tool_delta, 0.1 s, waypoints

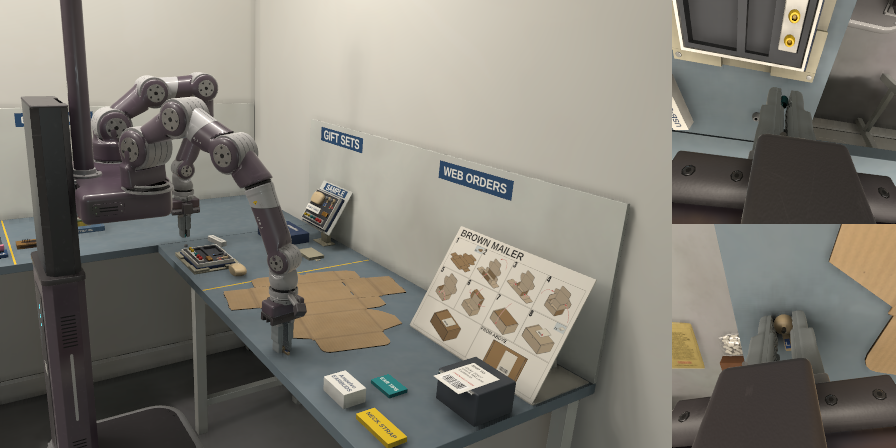R -101 726 1338, -1 100 -1, 75 1 66, 17. L -488 664 1983, -1 100 1, -85 0 -53, 7. Base. Camera 742, 1 29 96, 100 -4 0

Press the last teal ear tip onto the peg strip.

R500500500500500500494 L552497500500501501498 B500500500
